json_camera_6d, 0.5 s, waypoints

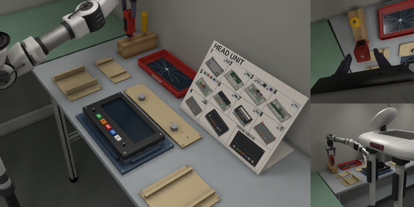R -119 -417 1606, -1 76 65, 59 53 -61, 66. Base. Camera 1804, 1 -76 -65
{"arm": {"position": [-0.119, -0.417, 1.606], "rotation": [0.805, -0.379, 0.456, 0.593, 0.531, -0.605], "gripper": 0.066}, "base": [0.000, 0.000, 0.000]}

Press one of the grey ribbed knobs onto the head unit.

{"arm": {"position": [-0.110, -0.405, 1.545], "rotation": [0.906, -0.270, 0.327, 0.423, 0.596, -0.682], "gripper": 0.046}, "base": [0.000, 0.000, 0.000]}
